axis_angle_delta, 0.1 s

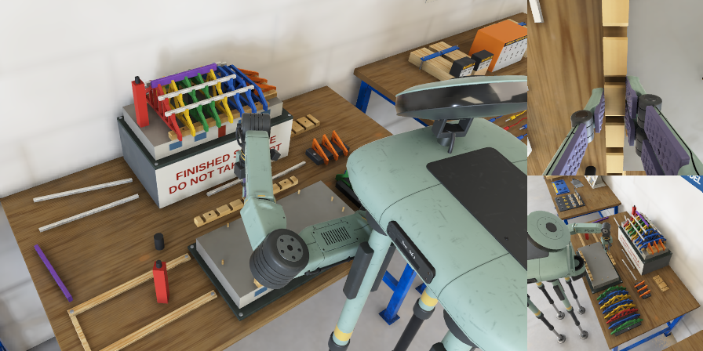R 493 252 121, 0 1 -100, -98 -19 -1, 19. Base. Camera -341 642 1062, 65 -34 -68, -40 -92 7

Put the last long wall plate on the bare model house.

position: -0.7 -3.9 -0.6; rotation: -0.91 0.14 0.40 0.6; gripper: 1.0
base: 0.0 0.0 0.0
